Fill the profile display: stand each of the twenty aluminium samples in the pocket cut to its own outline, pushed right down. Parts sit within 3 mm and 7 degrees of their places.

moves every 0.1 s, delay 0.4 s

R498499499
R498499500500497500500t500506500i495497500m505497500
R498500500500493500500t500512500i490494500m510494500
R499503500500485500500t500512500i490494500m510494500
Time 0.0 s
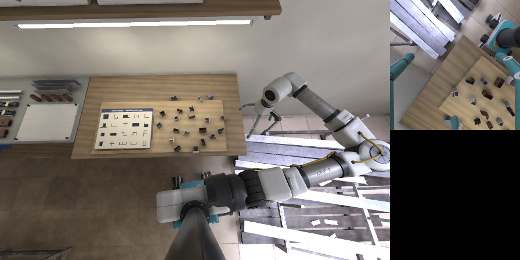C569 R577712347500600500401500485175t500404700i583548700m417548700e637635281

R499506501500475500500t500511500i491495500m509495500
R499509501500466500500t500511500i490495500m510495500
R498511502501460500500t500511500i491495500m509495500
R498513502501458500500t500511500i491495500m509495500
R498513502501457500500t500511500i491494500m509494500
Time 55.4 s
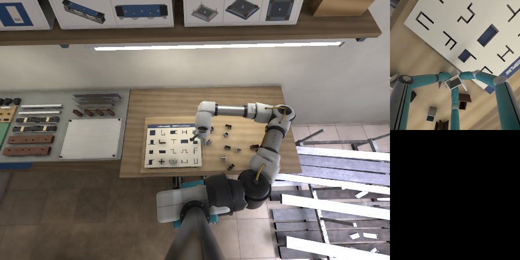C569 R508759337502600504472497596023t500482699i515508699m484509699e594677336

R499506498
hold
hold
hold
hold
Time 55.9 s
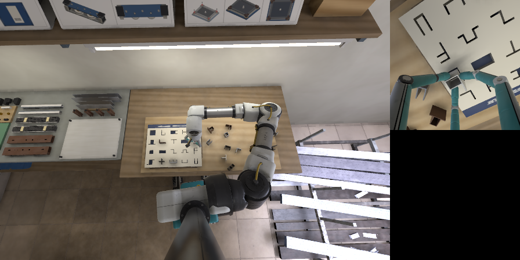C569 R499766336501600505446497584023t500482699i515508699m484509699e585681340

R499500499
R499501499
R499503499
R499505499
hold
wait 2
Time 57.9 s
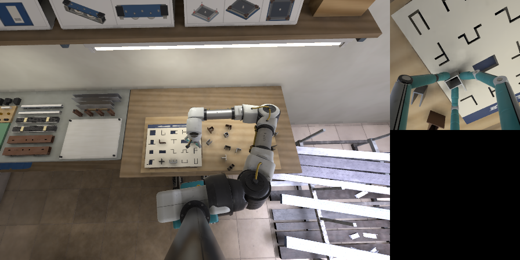C569 R498771336501600505446496584024t500482699i515509699m484509699e584683340

hold
Rt500498500i503502500
hold
hold
Rt500499500
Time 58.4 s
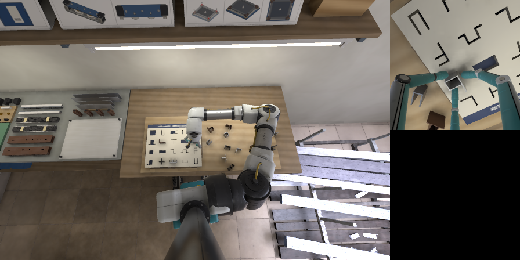C569 R498771336501600505446496584033t500477699i519511699m480512699e584683339

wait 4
R500499499
hold
hold
hold
R499491498
R500483499500501500500
R506477503500503500500
R515478508500507500500t500502500i498499500m502499500
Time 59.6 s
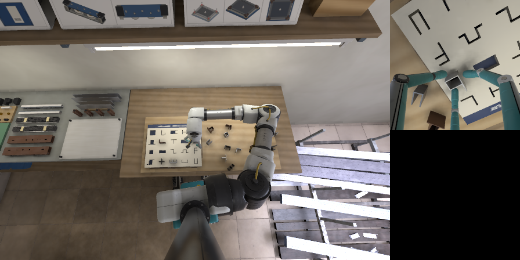C569 R499771336501600505446496584037t500475699i521512699m479512699e585683339

R530485517500513500500t500507500i494496500m504498500
R543492524499519500500t500510500i492495500m504498500
R554497531499523500500t500504500i496498500m504498500
R560498535499526500500t500503500i497498500m504497500
R563499536499527500500t500501500i499499500m502499500
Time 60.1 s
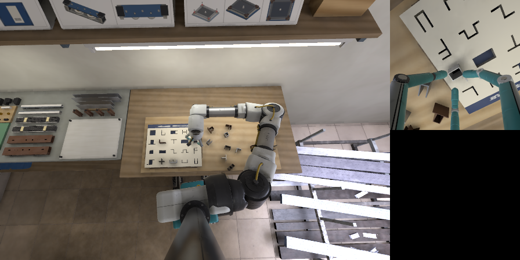C569 R502764338501600505451496587035t500476699i520512699m480512699e588680339

R564499536500528500500t500505499i494497498m505497498
R564499536500528500500t500500501i499500500m502499500
R564499536500528500500t500503499i495498499m506497498
R564498537500527501500t500498500i502501501m499501501
R564498537500527501500t500499500m498501501
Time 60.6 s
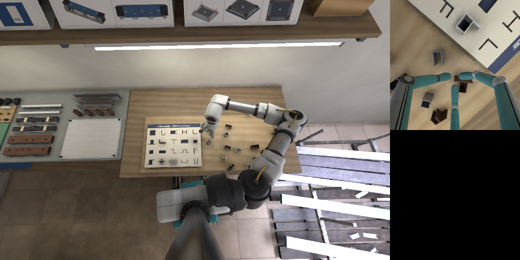C569 R526763352502600503485498599019t500485699i513507699m485508699e606675328

R564498537500528500500t500498501e519490479
R564498536500528500500e514490484
R564498536500528500500
R563498536501527501500
R563499536501527501500
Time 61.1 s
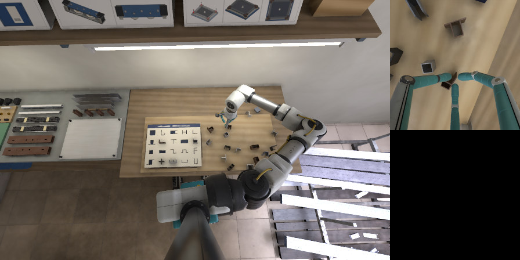C569 R553763368501600501526499597017t500485699i512507699m487507699e620670315

R561500534501526500500
R552502529500523500500
R540505523501518500500
R525508513501511500500
R512508506
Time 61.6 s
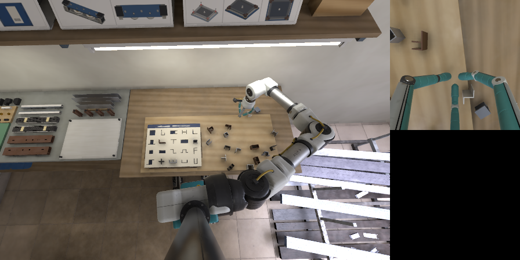C569 R581763385500600500563500578017t500485699i512507699m487508699e624667310

R504505501500502499500
R500502500
hold
hold
hold
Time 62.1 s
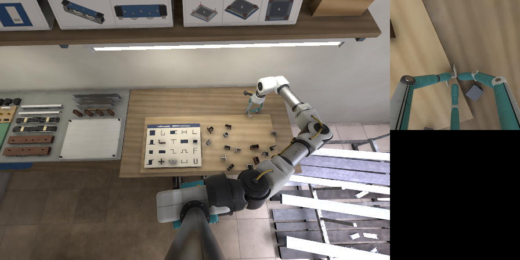C569 R595766392499600500577500563017t500485699i512507699m487508699e623669311

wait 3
R499498498
hold
hold
R498498499
hold
hold
R499502499
R499506499
R499511499
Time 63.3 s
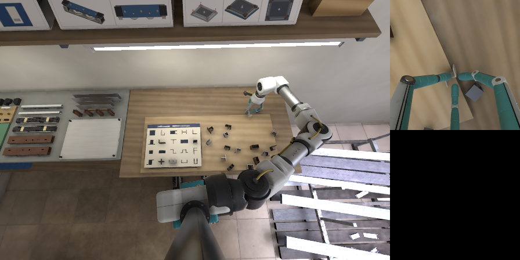C569 R595767393500600500578500563017t500485699i512507699m487508699e623669311

R499513499
R499512499501500500500
R499509498
hold
hold
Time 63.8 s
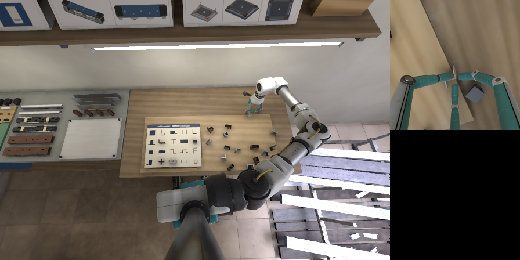C569 R594769393500600500578500563017t500485699i512507699m487508699e622670312

hold
Rt500503500i499499500m502499500
Rt500505500i497498500m504498500
Rt500505500
Rt500505500i497498500m504497500
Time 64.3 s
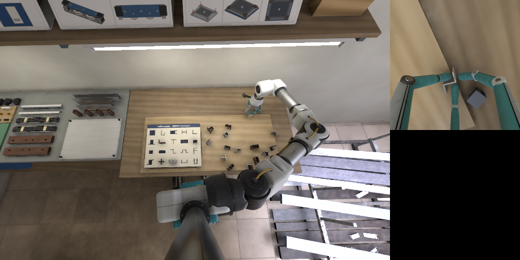C569 R594773393500600500578500563017t500485699i512507699m487508699e622671312

Rt500505500i497498500m504497500
Rt500505500i497498500m504498500
Rt500500499i496498501m501500500
Rt500503499i497498499m504497498
Rt500505498i494497497m507495497
Rt500506498i495497497
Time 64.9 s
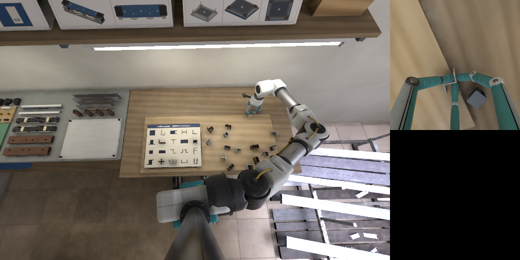C569 R594773393500600500578500563005t500492700i509505699m492505700e622671312

hold
hold
R498489498m505495498
R495479497
R485466492500499500500
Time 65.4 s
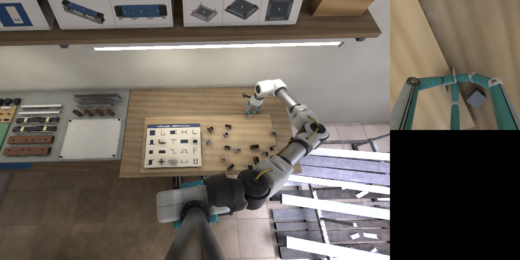C569 R594773393500600500578500563003t500493699i507504699m493504700e622671312

R473460485
R456466476
R443478470500498500500
R434490465e497498505
R430495464499498500500
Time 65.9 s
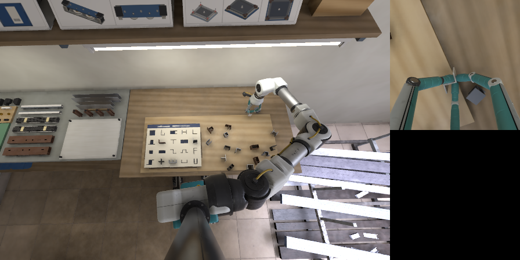C569 R593767392500600500578500563003t500493699i507504699m493504700e623669311

R429498463499498500500
R429499462499498500500
R429499462500498500500
R429498462500498501500
R430499462500498500500e475509526
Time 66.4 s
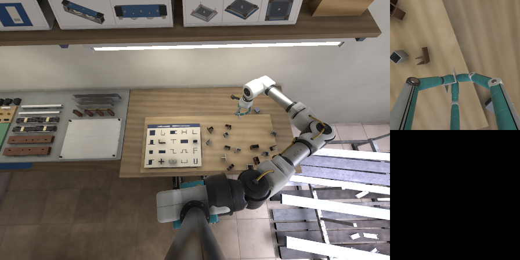C569 R570758380500600501576499565003t500493699i507504699m493504700e623667311

R430499462499498500500
R429499463499498500500
R429498463499498501500
R429499463500498501500
R430499462500498501500
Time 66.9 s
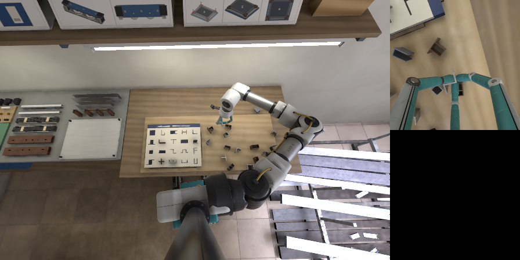C569 R540758364500600501574499567003t500493699i507504699m493504700e615671320

R430499462500498500500
R430499462500498500500
R429499462500498500500
R430499462500498500500
R430499463500498500500
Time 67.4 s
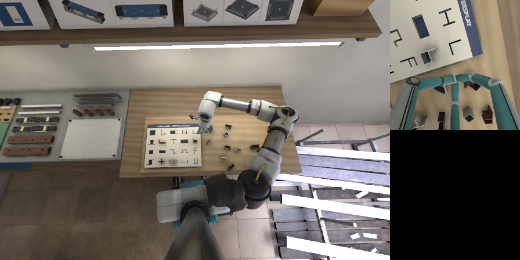C569 R510758348500600500572500569003t500493699i507504699m493504700e596677335

R433501465500498501500
R443508469500498501500
R455516475
R472520484t500504499i496496498m505495497
R486519491
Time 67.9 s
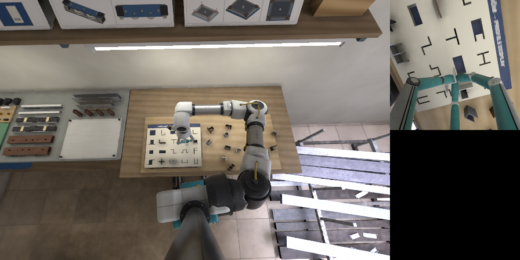C569 R480758332501600500570499572003t500493699i507504699m493504700e567684345

R495512497
hold
hold
hold
hold
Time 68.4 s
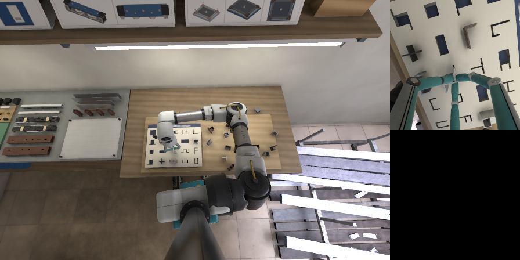C569 R464765323500600500569500573003t500493699i507504699m493504699e549690345

hold
hold
R500500499
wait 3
R499500498
R499501498
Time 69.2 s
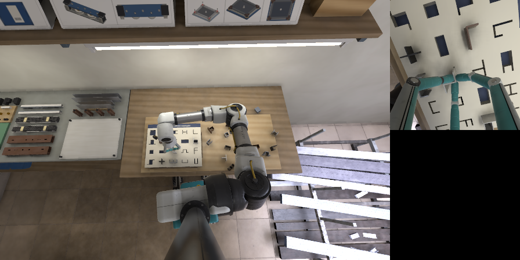C569 R463766323500600500569500573003t500493700i507503699m493504699e549691345

hold
R499502499
R499503499m504495499
R499504499
hold
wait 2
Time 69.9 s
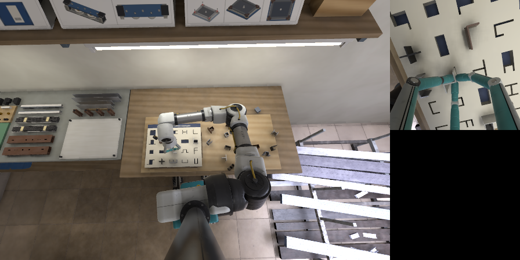C569 R463767323500600500569500573003t500493700i507503699m493504699e549691345

R500503499
R500506500
R500506500
R499504500t500504499i497498498m503496498
Rt500501499i499499499m501499499
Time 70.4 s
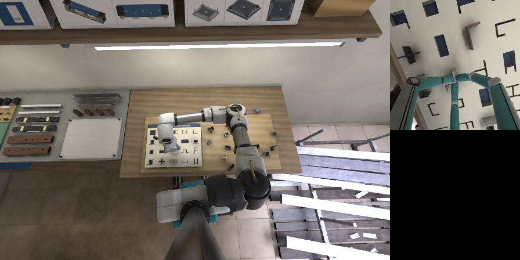C569 R463768323500600500569500573003t500493700i507503699m493503700e549692345

Rt500499500i501500500m499500500
Rt500498500i501501500m499501500
Rt500498500i502501500m498501500
Rt500498500i502501500m498501500
Rt500495500i505503500m495503500
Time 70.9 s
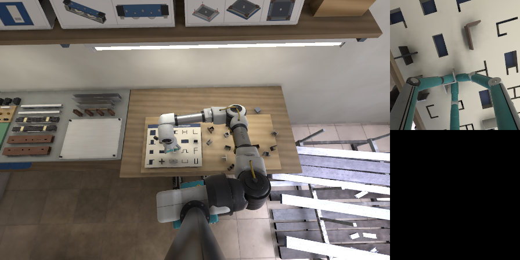C569 R463770323500600500569500573004t500492699i508504699m493504700e549692344

Rt500495500
Ri502502501
hold
hold
hold
R499491499
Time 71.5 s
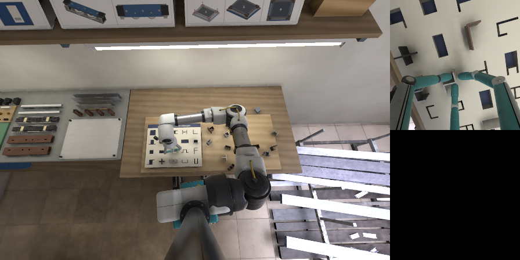C569 R463771323500600500569500573017t500485700i513507699m487507700e549692344

R501483499
R507478502
R516480506500501499500t500501499i498499499m502499499
R533486511t500501500i499499500m501500500
R548493516500502500500m501500500
R561497519500502500500
R568499520500502500500
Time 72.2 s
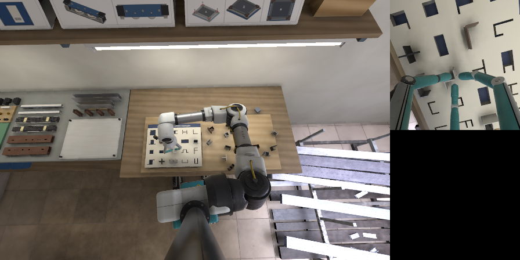C569 R464766323500600500569500573018t500485700i513508700m487507700e550690345

R572499519500502499500
R573499518500502499500
R573499515500502499500
R573499513500502500500
R574499511500502500500
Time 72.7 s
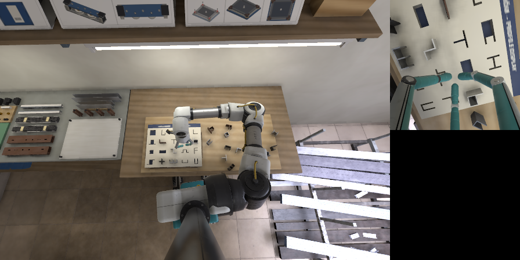C569 R484763330500600500570500571015t500486700i512507700m488507700e572685343

R574499509500502499500
R575499507500502499500
R575499505500502499500
R575498503500502500500
R575498500500502499500
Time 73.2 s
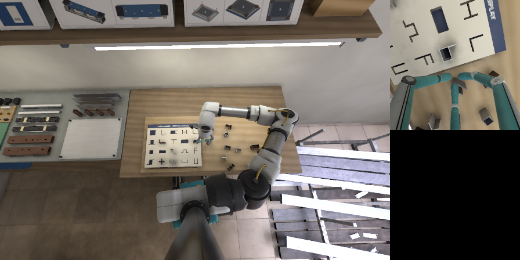C569 R516763338499600500573500569015t500486700i512507700m488507700e604678330

R575498498500503499500
R575499496
R575499494500502500500
R575498492500502500500
R575498490
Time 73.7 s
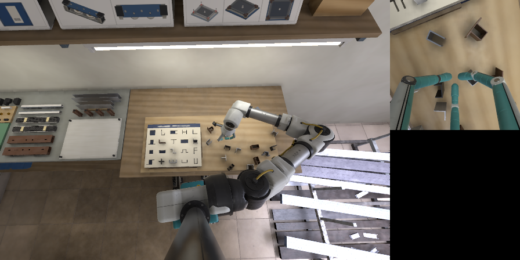C569 R548763340500600500575500567015t500486700i512507700m488507700e627668306

R574498488500502499500
R574499485500502499500e510477447
R573499483500503499500e507479449
R572499482
R569499481500502500500
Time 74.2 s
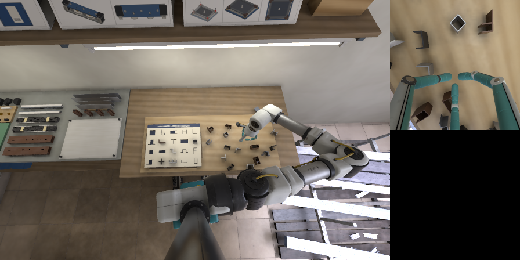C569 R581763339500600500577500564015t500486700i512507700m488507700e639657280

R559502482500502500500
R546505484
R528508490
R513509494
R504506497
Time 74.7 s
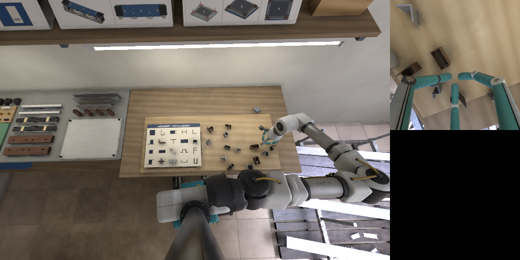C569 R612763333500600500579500562015t500486700i512507700m488507700e641648260

hold
hold
hold
hold
hold
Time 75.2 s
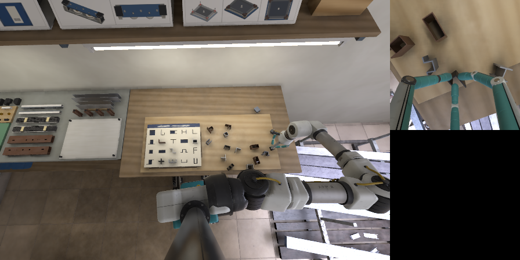C569 R625766328500600500580500561015t500486700i512507700m488507700e641645255

R498498500
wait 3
R498502500
R498506500
R499511500
R499513499
R499511499
R498508499
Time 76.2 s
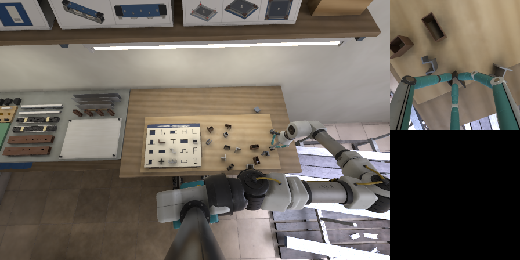C569 R625767329500600500580500561015t500486700i512507700m488507700e641645255

hold
R499501499
hold
Rt500503500i497498500m503499500
Rt500505500i495497500m504497500
